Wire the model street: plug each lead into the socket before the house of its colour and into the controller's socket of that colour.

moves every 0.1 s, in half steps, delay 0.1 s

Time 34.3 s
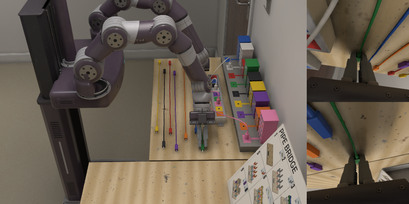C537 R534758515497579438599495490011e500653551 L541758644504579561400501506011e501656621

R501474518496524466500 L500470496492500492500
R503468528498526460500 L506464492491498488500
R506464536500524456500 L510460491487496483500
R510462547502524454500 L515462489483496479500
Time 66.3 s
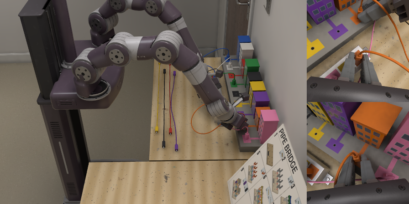C537 R575753535552575540562499422018e503655526 L555751559540576449421500439018e495652609

R492488500 L492488508
R488478493 L491478512
R483460489 L487460517
R477444487 L481448523502500500500
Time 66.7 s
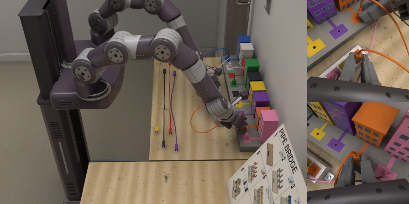C537 R574750534552576540562499421018e502652526 L554749560540576449421500439018e494649610

R471442482488502497500 L477448527510502497500
R467444476476506497500 L474456533522506493500
R457446474466506498500 L461460548532508492500
R445450473458504498500e450426532 L449462565540510492500
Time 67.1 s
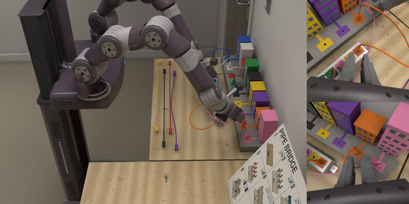C537 R569738530554578532560491421018e495640527 L549739566541579454420507441018e489638613

R431462478452502502500e450432539 L436468583546512492500
R421476482450500507500 L427476596552512495500
R413494486449496515500 L422488608554512501500
R411508487451494522500 L426496610554510505500e463464514
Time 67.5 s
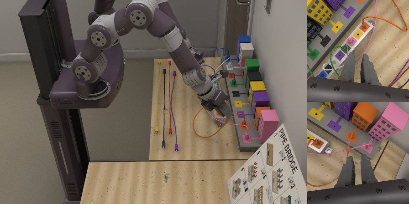C537 R555730525554584504559466427018e483625534 L537732583543588479417530454018e476626617

R412518492453490526500 L434506609554510509500e478478509
R412526494455488528500 L440512609553508513500
R416530494456486530500 L451516604551506515500
R420532496458484534500 L459520598549506519500
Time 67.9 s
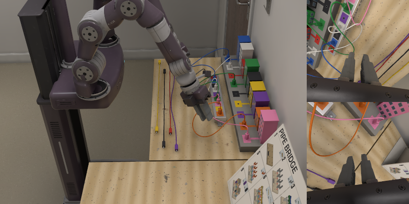C537 R536732522539589477571455446018e476622542 L523732606538592510412540474018e471620620

R426532494460484536500 L467520588547506520500
R434530495462484536500 L472524583547504522500
R440530495464482536500 L478526575545502524500
R448530493464482538500 L482528569543502526500
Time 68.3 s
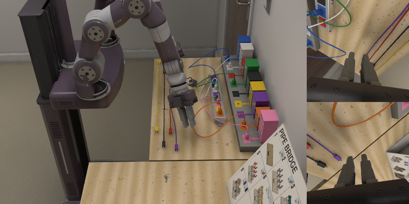C537 R521739521521586454587462468018e481625549 L516737626527587541406533491018e476623617

R456528492464482538500 L485530563541502528500
R464524492466484536500 L489532558539502528500
R474520495468486532500 L492532546533502526500
R482518495473488529500 L492530536529502522500
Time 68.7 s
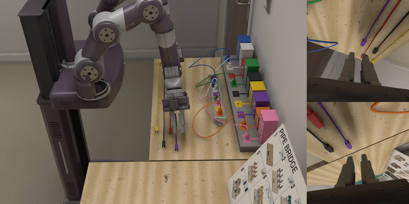C537 R511745520505576435598483488018e491634556 L513743640511575565401514500018e488634613

R490512495481492521500 L495522524521502515500
R494506498489496513500 L497512516511502511500
R496502500496498506500 L498504508506502506500
hold
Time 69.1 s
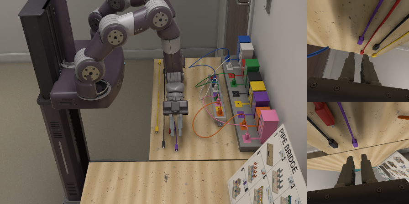C537 R509748519497565424600499496018e496642561 L513748645502565576400500503018e494645610

hold
hold
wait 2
R498498498 L498498498
hold
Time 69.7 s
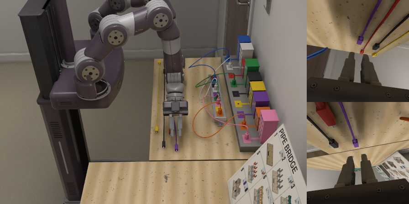C537 R509748519497565424600500496018e497643562 L513749645502564577400500503018e495645610

hold
hold
R500512498498500500500 L500512506500502498500
R498526494 L500526508500504498500
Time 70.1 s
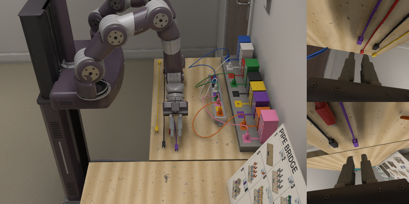C537 R509748519497565424600500496018e497643561 L513748645502564577400500503018e495645610

R498534492 L500534508500506500500
R498534492 L500534506
R498528494 L498530506
R498520498 L498522504498502500500
